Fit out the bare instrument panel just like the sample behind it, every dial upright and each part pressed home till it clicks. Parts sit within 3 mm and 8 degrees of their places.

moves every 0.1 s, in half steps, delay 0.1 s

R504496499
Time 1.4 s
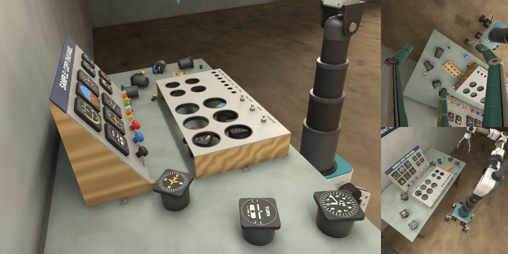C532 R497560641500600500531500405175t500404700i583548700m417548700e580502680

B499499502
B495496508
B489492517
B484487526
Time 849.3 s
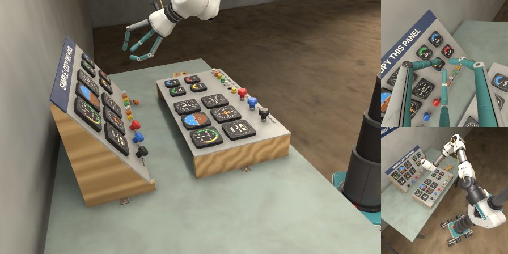C532 R441581510425559531566570526026t500480699i517510699m483510699e538482548

R476622588465568516500
R482640572470564519500
R485650561475560520500
R485652556477558519500
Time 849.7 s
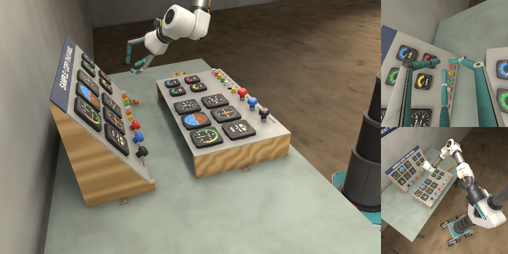C532 R437603525434559546562578488026t500480699i517510699m483510699e531493538

R485650555477556519500
R485644555477554519500
R484622551482544516500
R481594543487532512500
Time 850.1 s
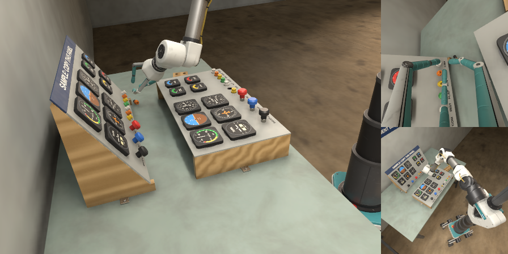C532 R435627534444560557546580462026t500480699i517510699m483510699e526510522

R486558531492518507500
R493530519
R499510511
R504502505498502501500
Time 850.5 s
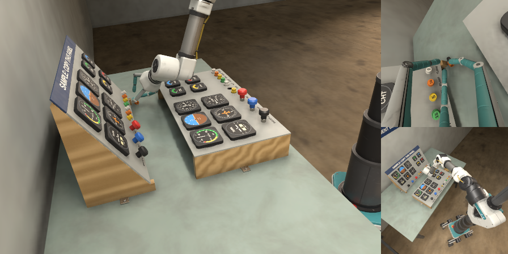C532 R433635538447560559540580455026t500480699i517510699m483510699e526518516

hold
hold
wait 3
R505494503
hold
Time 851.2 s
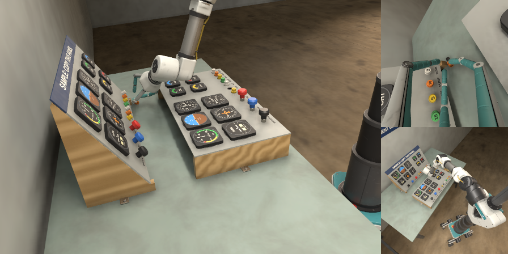C532 R433636538447560559540580455026t500480699i517510699m483510699e526518516

hold
hold
R503514503e503528474
R502530506500498500500e504544465
R497538511
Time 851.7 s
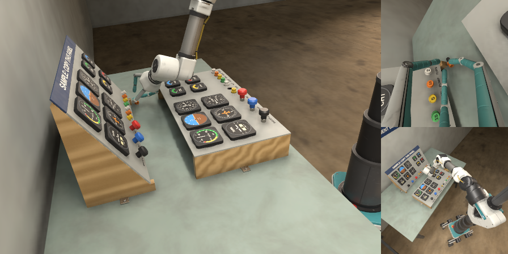C532 R433637539447560560540580455026t500480699i517510699m483510699e526520514

R491534517
R491526517
R495522512
R502516506
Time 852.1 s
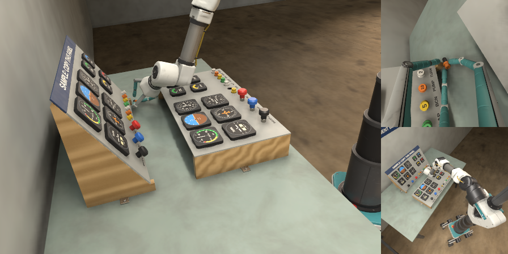C532 R431643541446560559540580455026t500480699i517510699m483510699e527526510

R505510503
hold
hold
Ri501503501
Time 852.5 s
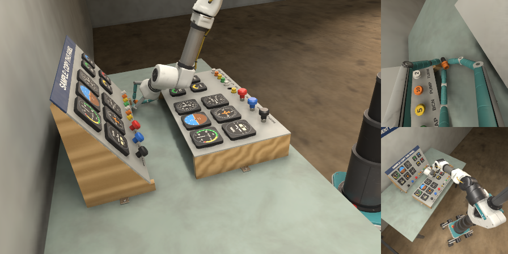C532 R430645541446560559540580455025t500480699i516507699m483508699e528528510

Rt500503500i498501501m502502501
Rt500505500i496500501m504500501
Rt500505500i496500500
Rt500505500i495499500m505499500
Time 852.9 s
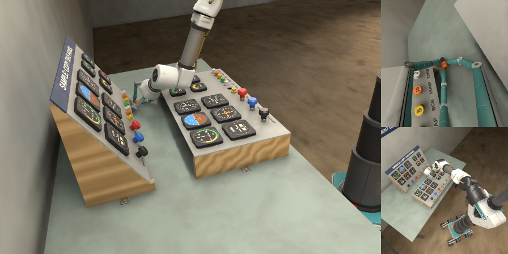C532 R431645541446560559540580455018t500484700i514506699m485506700e528529509

Rt500501500i499501500m502501500
R504498501t500506498i491497497m509497497
Rt500513495i484492494m516493494
Rt500517493i478489491m521490491
hold
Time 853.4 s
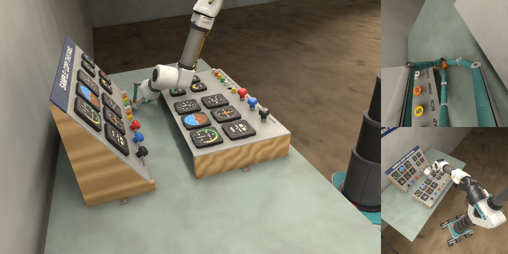C532 R430645541446560559540580455014t500487699i512505699m487506699e528529509

Rt500514495m521489491
hold
hold
R510464497
R517430493
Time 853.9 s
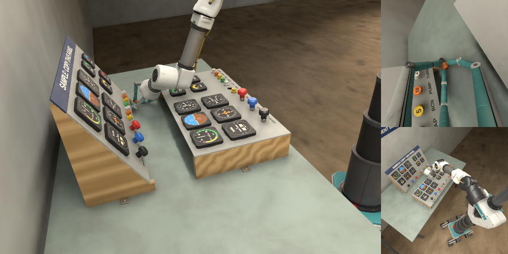C532 R430645541446560559540580455013t500488698i512505699m487506699e528528510

R516404497
R518402503
R515404514
R516410525
